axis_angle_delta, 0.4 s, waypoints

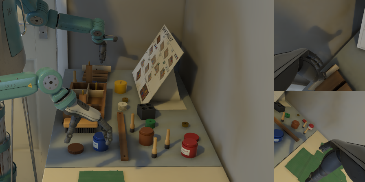R 386 -369 164, 0 0 -100, 100 0 0, 96, tips 15 -12 123, 24 105 124, 6 106 125. L 431 557 75, 0 0 -100, -8 -100 0, 20, tips 15 -29 125, 24 -65 126, 6 -65 125. Base. Camera 415 -1410 800, 9 91 -41, 100 -8 5

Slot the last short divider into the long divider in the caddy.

right position: 0.0 0.0 0.0; index: 0.0 0.0 0.0; middle: 0.0 0.0 0.0
left position: -0.1 -0.3 -3.8; rotation: 0.08 -0.04 1.00 0.4; gripper: 2.1; thumb: 0.0 0.0 0.0; index: 0.0 0.0 0.0; middle: 0.0 0.0 0.0
